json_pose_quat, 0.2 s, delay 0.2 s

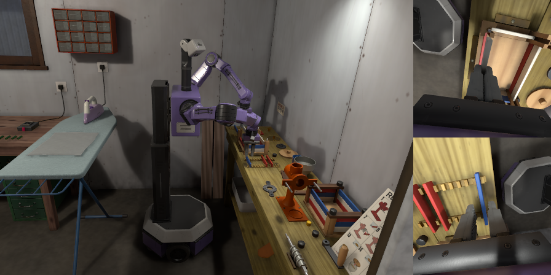R 421 -235 68, 0 0 -100, -100 0 0, 24. L 436 42 150, 0 0 -100, 100 0 0, 6. Base. Camera 11 -1675 760, 10 92 -38, 100 -9 4
{"right": {"position": [0.421, -0.235, 0.068], "rotation": [0.001, 0.709, -0.705, 0.000], "gripper": 0.024}, "left": {"position": [0.436, 0.042, 0.150], "rotation": [0.002, 0.708, 0.706, 0.001], "gripper": 0.006}, "base": [0.000, 0.000, 0.000]}

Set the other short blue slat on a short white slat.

{"right": {"position": [0.420, -0.235, 0.037], "rotation": [0.001, 0.708, -0.706, 0.000]}, "left": {"position": [0.436, 0.042, 0.122], "rotation": [0.002, 0.708, 0.707, 0.001], "gripper": 0.000}}
